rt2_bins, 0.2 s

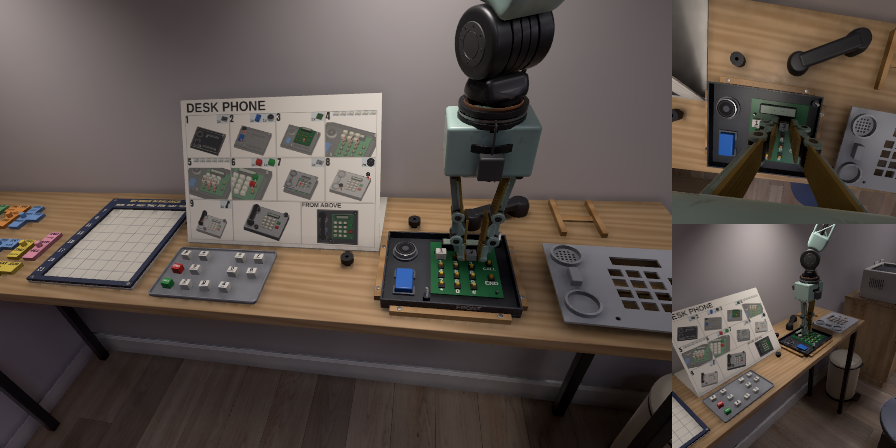R 387 -625 50, 0 0 -100, -100 1 0, 23. Camera 480 -83 520, 21 -77 -61, -98 -18 -11

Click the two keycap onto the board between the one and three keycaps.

0 128 128 129 128 128 128 208
